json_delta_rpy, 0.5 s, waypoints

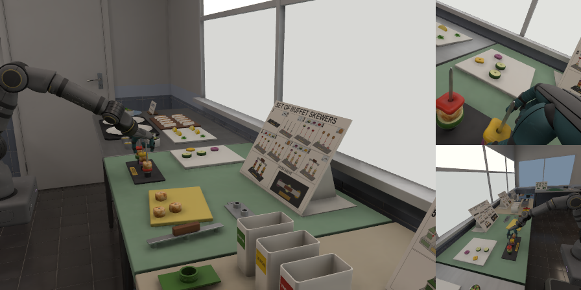R 573 33 87, 0 42 -91, 100 0 0, 32, tips 13 9 105, 12 70 106, 5 36 62. Base. Camera 373 -1395 473, 32 91 -25, 94 -33 -1

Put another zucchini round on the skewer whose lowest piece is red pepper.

{"arm": {"position": {"x": 51.0, "y": 48.5, "z": 36.0}, "rotation": {"roll": 3.7, "pitch": -0.7, "yaw": -11.6}, "thumb": {"thumb_x": -0.1, "thumb_y": 0.0, "thumb_z": 0.0}, "index": {"index_x": 0.0, "index_y": -0.3, "index_z": 0.0}, "middle": {"middle_x": 0.0, "middle_y": 0.0, "middle_z": -0.1}}}
